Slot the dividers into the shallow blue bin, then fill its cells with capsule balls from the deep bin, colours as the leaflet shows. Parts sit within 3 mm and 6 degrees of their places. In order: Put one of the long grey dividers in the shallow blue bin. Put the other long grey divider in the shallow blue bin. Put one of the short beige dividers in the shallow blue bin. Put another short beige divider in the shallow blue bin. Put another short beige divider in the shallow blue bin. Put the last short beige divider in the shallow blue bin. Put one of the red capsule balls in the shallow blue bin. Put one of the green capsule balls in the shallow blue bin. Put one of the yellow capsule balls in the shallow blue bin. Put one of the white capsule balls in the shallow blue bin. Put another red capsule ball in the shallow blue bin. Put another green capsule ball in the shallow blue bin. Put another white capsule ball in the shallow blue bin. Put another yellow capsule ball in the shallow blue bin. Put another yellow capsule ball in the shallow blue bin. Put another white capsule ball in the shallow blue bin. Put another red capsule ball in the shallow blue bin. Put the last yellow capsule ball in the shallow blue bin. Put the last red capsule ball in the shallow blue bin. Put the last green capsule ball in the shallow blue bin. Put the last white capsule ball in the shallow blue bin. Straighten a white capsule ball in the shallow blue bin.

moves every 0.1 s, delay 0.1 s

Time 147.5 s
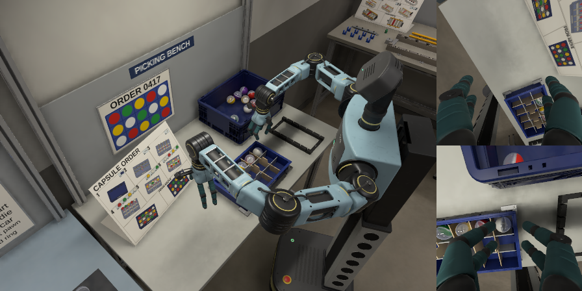C546 R549755518498600501578500563041t518471631i519529631m481529631r481471631e611694563 L488727415500600500460500592112t519566631i519434631m481434631r481566631e542677361

R503470550502526501500
R503473550503525501500
R503479550503525501500
R503485549503525501500
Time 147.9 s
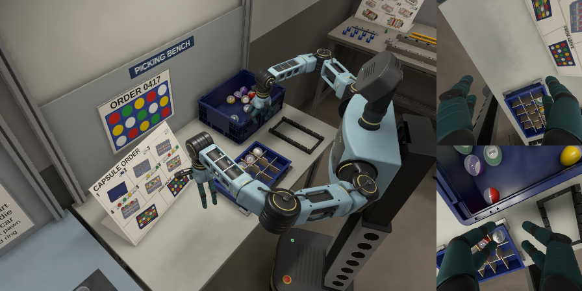C546 R549745534498600504592501538041t518471631i519529631m481529631r481471631e619691566 L488727415500600500460500592112t518566631i519434631m481434631r481566631e542677361

R502490548503526501500
R503495548503526501500
R503499547503525501500
R503503547503525501500
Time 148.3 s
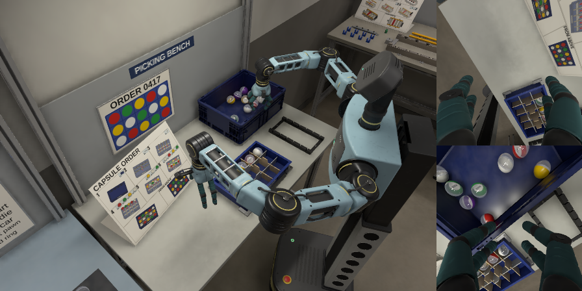C546 R550741550498600507599501511041t518471631i519529631m481529631r481471631e624691567 L488727415500600500460500592112t518566631i519434631m481434631r481566631e542677361

R502509547503525502500
R502515549503526502500
R502523550503526502500
R503530550503525502500
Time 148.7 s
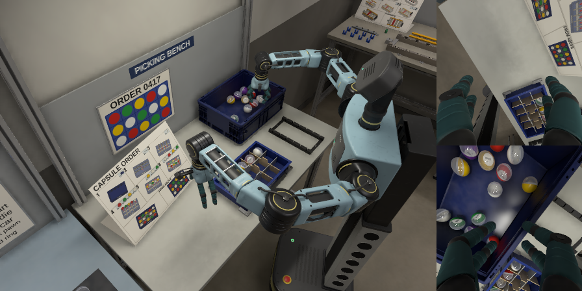C546 R550744566499600509598502483041t518471631i519529631m481529631r481471631e627692568 L488727415500600500460500592112t518566631i519434631m481434631r481566631e542677361

R503536550503525502500
R503539549503525502500
R502541549503525502500e487507498
R502541549503525502500
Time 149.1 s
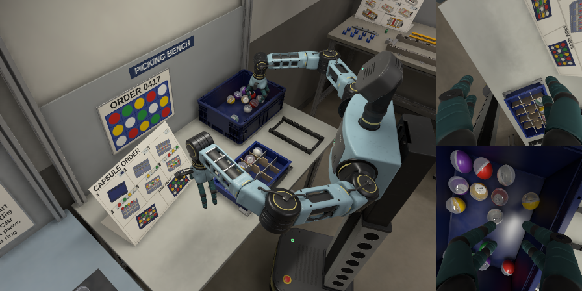C546 R551754583501599511589504456041t518471631i519529631m481529631r481471631e627694567 L488727415500600500460500592112t518566631i519434631m481434631r481566631e542677361

R502533541503521502500
R502520526503514501500
hold
hold
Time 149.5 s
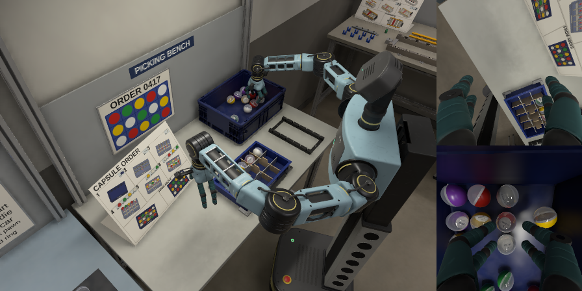C546 R551766596503599513576506435041t518471631i519529631m481529631r481471631e622697567 L488727415500600500460500592112t519566631i519434631m481434631r481566631e542678361

hold
hold
hold
hold
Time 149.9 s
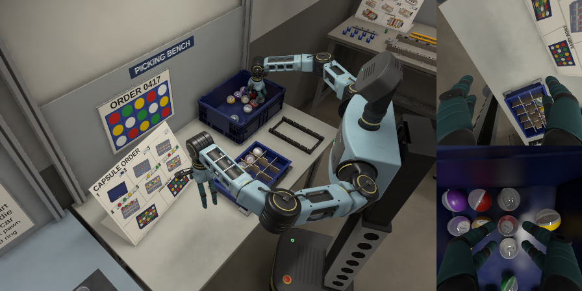C546 R551766597503599514575507434041t518471631i519529631m481529631r481471631e622697566 L488727415500600500460500592112t518566631i519434631m481434631r481566631e542678361

R500500498
hold
hold
R500499498
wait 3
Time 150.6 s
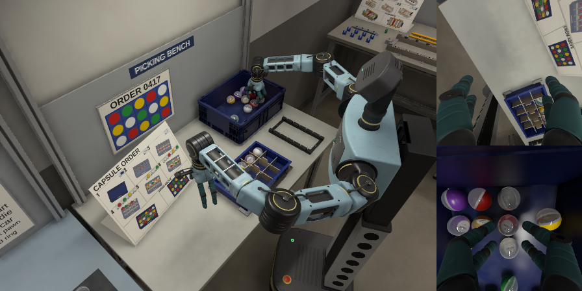C546 R551767597503599514575507434041t518471631i519529631m481529631r481471631e621697566 L488727415500600500460500592112t519566631i519434631m481434631r481566631e542678361

R500512501
R500524503
R500530504
R501527504
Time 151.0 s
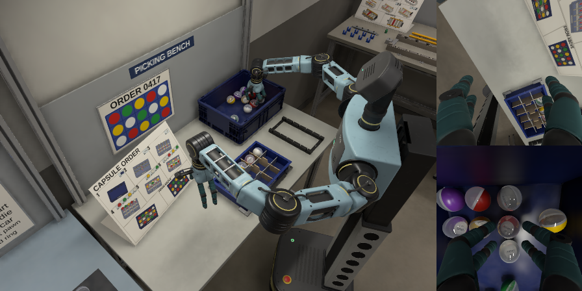C546 R551771598503599514575507434041t518471631i519529631m481529631r481471631e620698566 L488727415500600500460500592112t518566631i519434631m481434631r481566631e542678361

R501517502
R501508501500500501500
R502502499
hold
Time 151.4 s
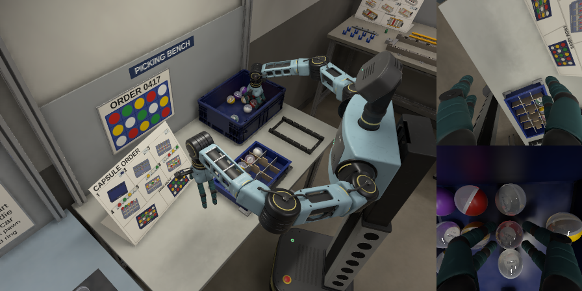C546 R550777599503599514575507434041t518471631i519529631m481529631r481471631e618700565 L488727415500600500460500592112t519566631i519434631m481434631r481566631e542678361

hold
hold
Rt500510500i500490500m500489500r500511500
Rt500502500i500496500m500496500r500504500
Rt500503500i500497500m500497500r500503500
